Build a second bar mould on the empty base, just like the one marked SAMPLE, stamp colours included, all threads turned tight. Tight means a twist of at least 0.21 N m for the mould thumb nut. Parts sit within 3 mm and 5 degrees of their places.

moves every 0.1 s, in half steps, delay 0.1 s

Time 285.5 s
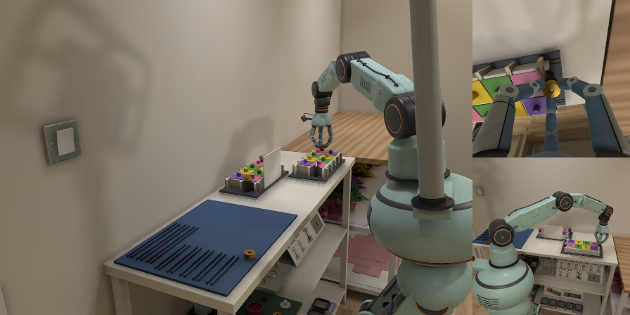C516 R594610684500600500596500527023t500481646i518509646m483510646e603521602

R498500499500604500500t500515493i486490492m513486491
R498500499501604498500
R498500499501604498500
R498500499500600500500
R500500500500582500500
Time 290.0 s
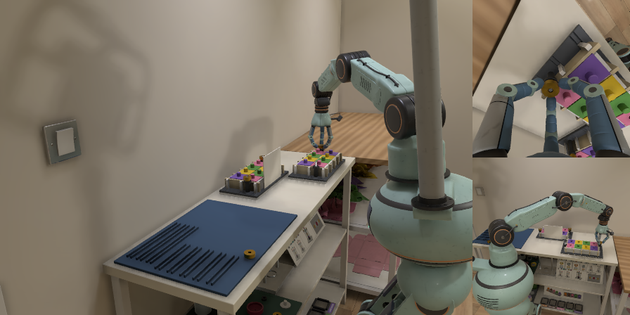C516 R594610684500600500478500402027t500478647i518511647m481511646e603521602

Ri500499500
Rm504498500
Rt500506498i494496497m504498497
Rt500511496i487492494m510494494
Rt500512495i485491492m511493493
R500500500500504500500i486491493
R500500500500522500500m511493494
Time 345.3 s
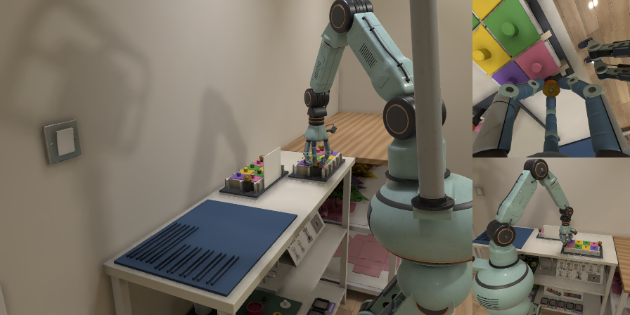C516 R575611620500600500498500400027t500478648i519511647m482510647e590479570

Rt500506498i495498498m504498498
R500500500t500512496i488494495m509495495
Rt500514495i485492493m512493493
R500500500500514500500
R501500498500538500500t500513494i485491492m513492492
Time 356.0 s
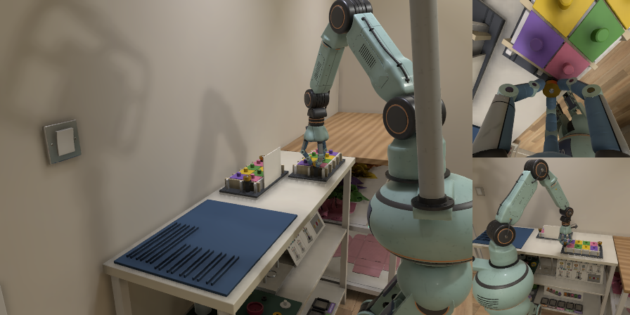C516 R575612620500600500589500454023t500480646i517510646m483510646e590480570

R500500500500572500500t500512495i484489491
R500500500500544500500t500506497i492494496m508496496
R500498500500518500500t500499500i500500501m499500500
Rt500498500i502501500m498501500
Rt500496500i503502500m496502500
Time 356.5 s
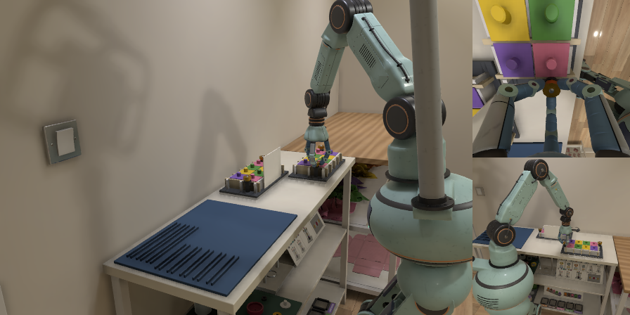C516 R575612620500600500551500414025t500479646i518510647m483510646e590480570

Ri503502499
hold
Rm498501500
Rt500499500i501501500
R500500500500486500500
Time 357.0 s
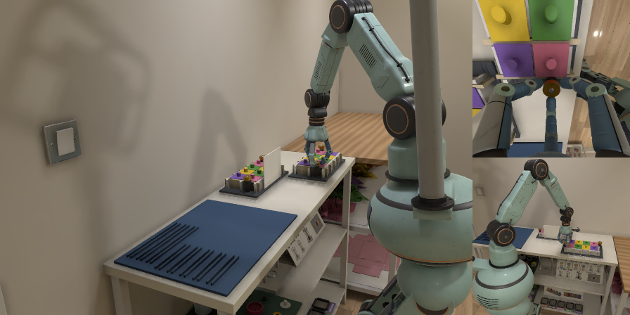C516 R575611620500600500551500414033t500476646i521512646m479512646e590480570

R500500500500464500500
R500498500500436500500
R500496500500412500500
R500498500500400500500
R500498500500396500500
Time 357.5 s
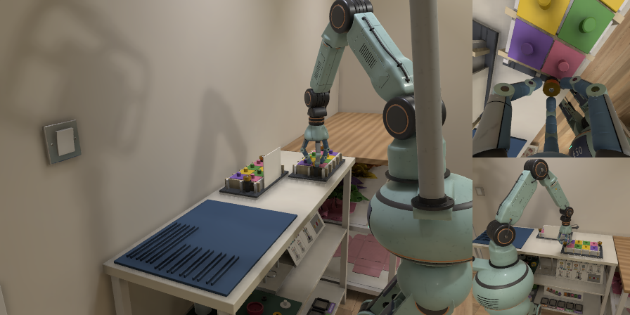C516 R575611620500600500589500454034t500475646i522513646m478512646e590480570

R500498500500392500500
R500500500500392500500
R500500500500394500500
R500500500499394502500
R500500500499394502500
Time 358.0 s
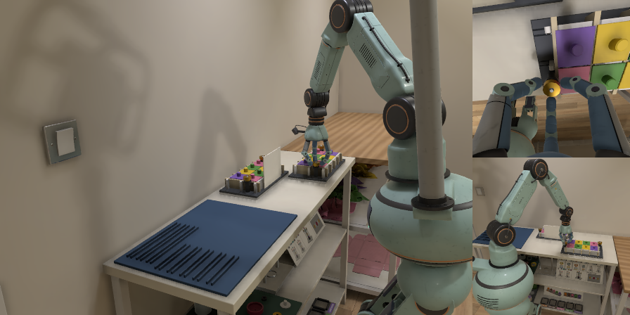C516 R575611620500600500586500551034t500475646i522513646m478512646e590479570

R500500500500394500500
R500500500500394500500
R500500500500394500500
R500500500500396500500
R500500500498396499500
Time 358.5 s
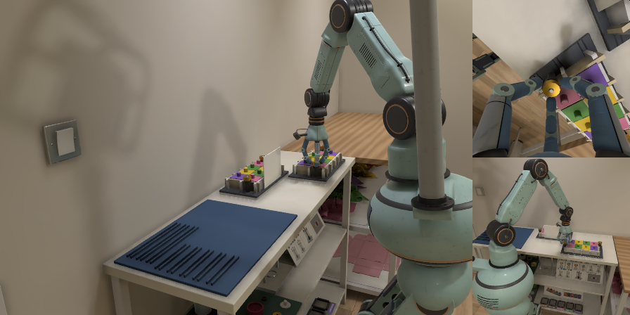C516 R575611620500600500503500600034t500475646i522513646m478512646e590479570

R500500500498394499500
R500500500500392500500
R500500500500394500500
R500500500500394500500
R500500500500394500500
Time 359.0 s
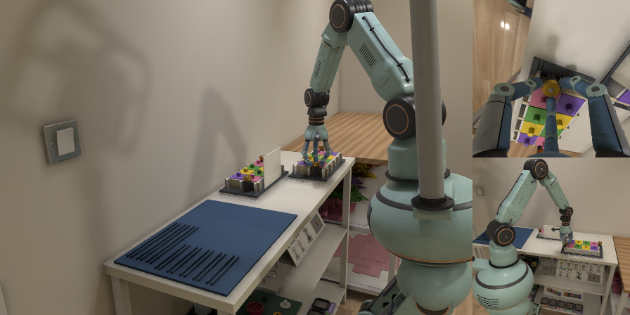C516 R575611620500600500416500555034t500475646i522513646m478512646e590479570

R500500500500394500500
R500500500500394500500
R500500500498396499500
R500502500498394499500
R500502500500394500500
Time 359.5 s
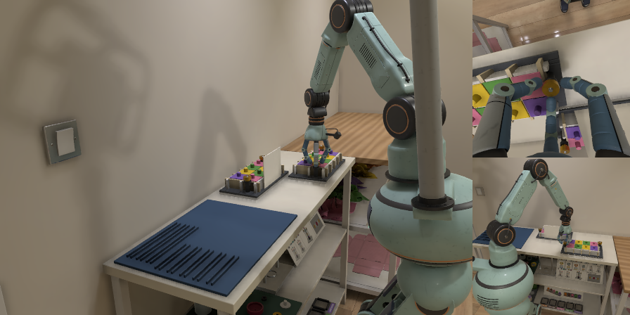C516 R575611620500600500409500458034t500475646i522513646m478512646e590479570

R500502500500408500500t500504500i496498500m504498500
R500502500500430500500
R500502500500456500500t500504500i496498500
Rt500504500i496497500m504498500
Rt500499500i501500500
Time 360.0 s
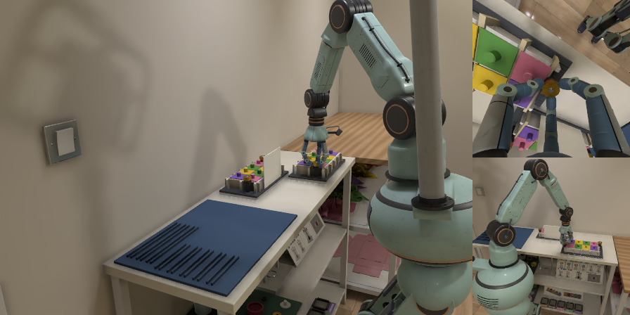C516 R575611620500600500454500411027t500478647i519511647m482511646e590480570

Ri501500500m501499500
Rt500506498i493495497m506497497
Rt500511496i487492494m511494494
Rt500508497i490494496m508496496
R500500500500514500500t500508497i489494495m510494496
R500500500500536500500t500509496i488493494m511493494
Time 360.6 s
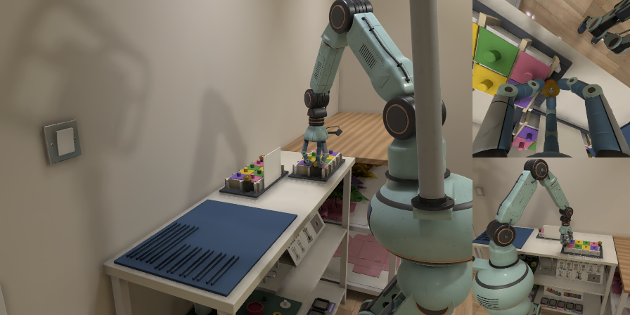C516 R575611620500600500452500412024t500479646i518510646m483510646e590480570

R500500500500562500500
R500500500500588500500
R500500500500600500500t500510496i486493494m511492494
R500500500500606500500t500512495i484493492m513491493
R500500500500606500500t500513494i483492491m515490492
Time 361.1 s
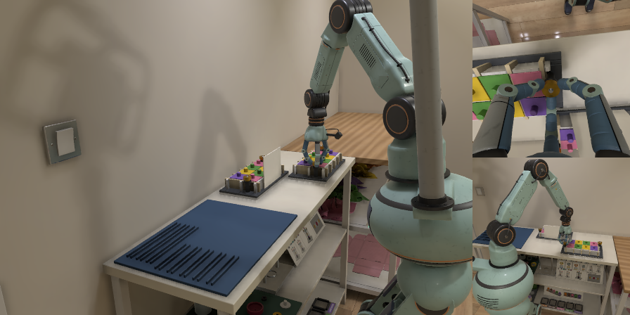C516 R575611620500600500406500467024t500480646i517510646m484510646e590480570

R500500500500604500500t500514494i482491491m516490491
R500500500500606500500i483491491
R500500500500604500500
R500500500500606500500
R500500500501608498500
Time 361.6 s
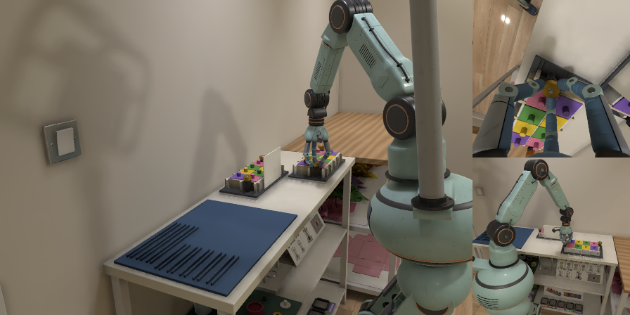C516 R575612620500600500421500562023t500480646i517510646m484510646e590480570

R500500500501592498500
R500500500502570501500
R501500498502556501500
R501500498500554500500t500509496i488495494m511493494
R500500500500552500500
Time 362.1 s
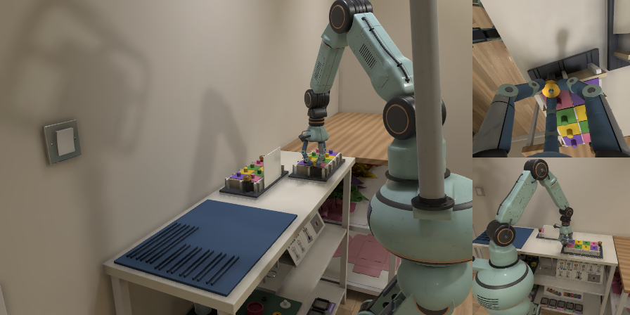C516 R575612620500600500484500599023t500480646i517510646m484510646e590480570

R500500500500552500500t500509496i486494494m511492494
R498500499500552500500t500509496i487494494
R500500500500552500500
R500500500500554500500i487495494
R500500500500554500500m510491494
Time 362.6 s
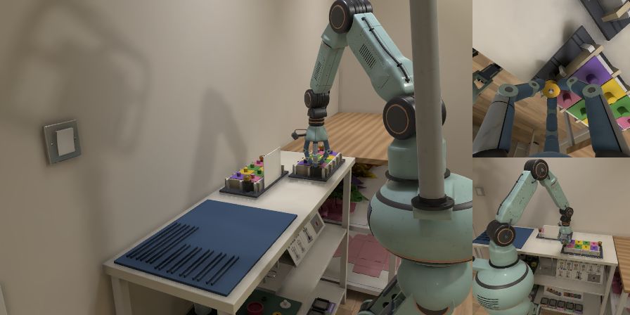C516 R576612621500600500533500594024t500480646i518510646m484511646e590480570

R500500500500554500500i485496494m510489494
R498500499500552500500t500511496i484494493m511487493
R498500499500554500500t500512495i483493492m512485492
R498500499500554500500t500513494i483493491m513484491
R498500499500554500500m512483491
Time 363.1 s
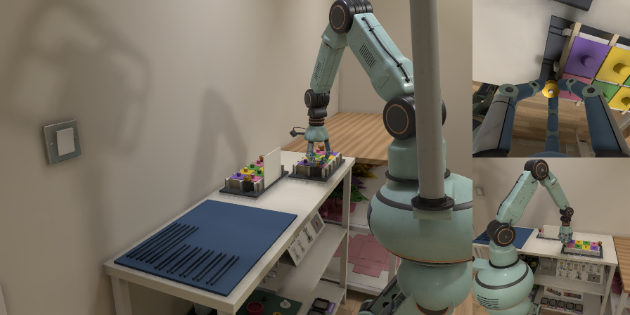C516 R576612621500600500575500566023t500480646i516510646m486513646e590480570

R498500499500554500500i482494491
R498500499500544500500i481495491m509481492
R498500499501530498500
R500500500500500500500i481497492m508479492
hold
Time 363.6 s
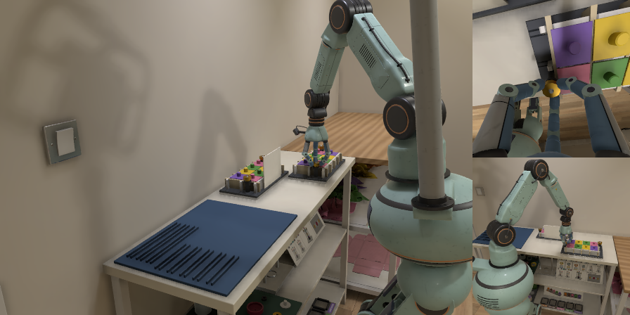C516 R576612620500600500594500535023t500480646i517508646m487514645e590480570

Ri481498492m507478492
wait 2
Ri484496492m509480491
Rt500506497i492499497m505493497
R498498499t500499500i501500500m500501500
R498496499t500498500i502501500m498501500
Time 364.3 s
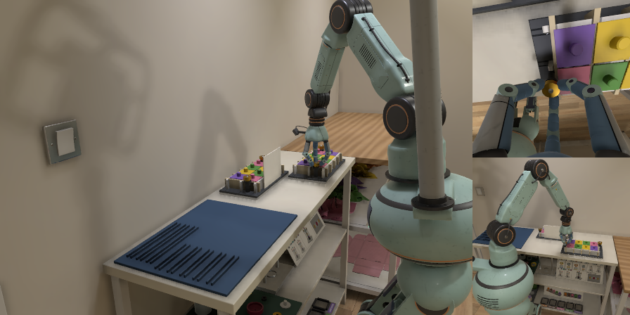C516 R576612620500600499592500540024t500479646i516510646m487514646e590480571

R498496499t500496500i504502500m495501500
R500496500t500496500
Rt500498500
Rt500499500m498500500
Ri501501500m497499500
Rt500499500i502501500m496498500
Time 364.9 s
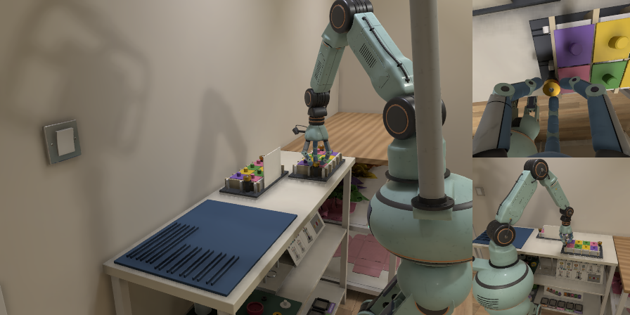C516 R576611620500600499592500539033t500475646i521512646m482516646e590480570

R500494500
R500486500m498499501
R500474500m499499501
R500462500
R500450500
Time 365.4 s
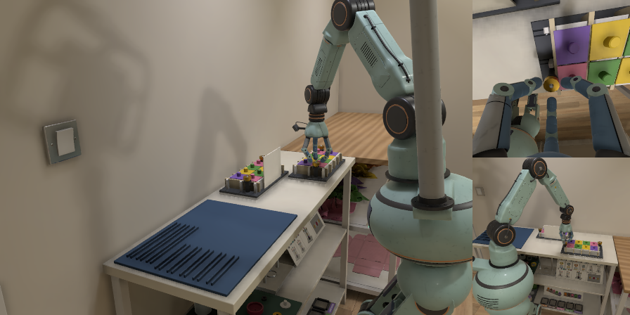C516 R575607620500600500592500539036t500474646i522513646m478514647e591478568

R500438500
R500432500
R500432500
R500444500
R500458500
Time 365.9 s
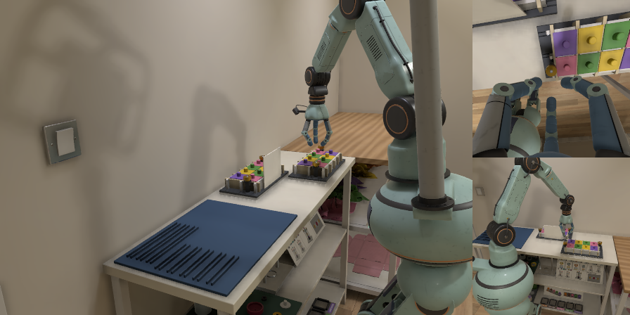C516 R576589620500600500592500539036t500474646i522513646m478513647e595470559

R500474500
R499484502
R499492502
R500496500
hold
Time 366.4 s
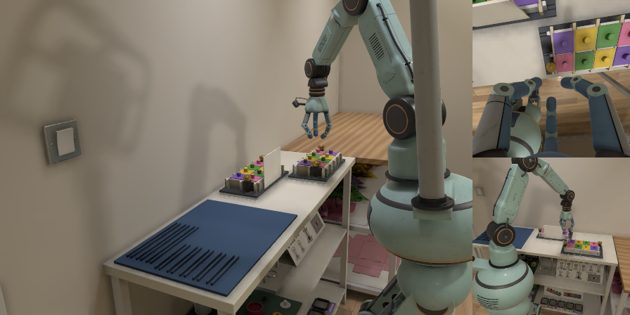C516 R575584620500600500592500539036t500474646i522513646m478513647e596468556

hold
R500500500
hold
hold
hold
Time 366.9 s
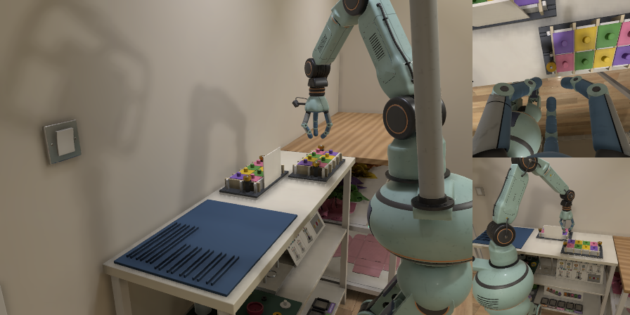C516 R575583620500600499592500539036t500474646i522513646m478513647e596468555

hold
hold
hold
hold
hold
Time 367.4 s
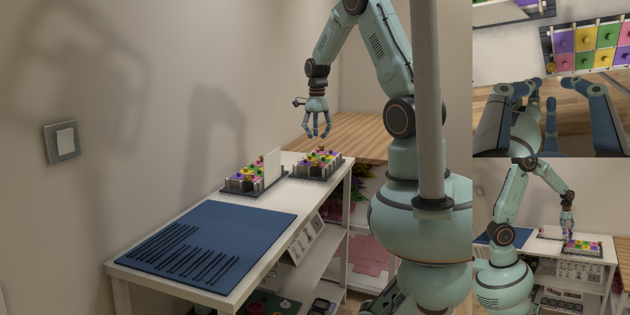C516 R575583620500600499592500539036t500474646i522513646m478513647e596468555

done
